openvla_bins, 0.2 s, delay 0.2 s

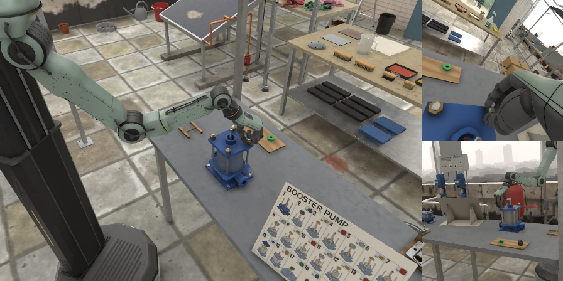R 156 -2 1286, 0 76 66, 100 -6 7, 8, tips 20 43 147, 32 72 150, 8 68 149, -13 50 70. Base. Camera 1049, 0 -76 -65

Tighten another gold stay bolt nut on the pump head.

128 128 128 128 128 128 0 128 127 129 128 128 128 128 129 128 128 129 128 128 128 128
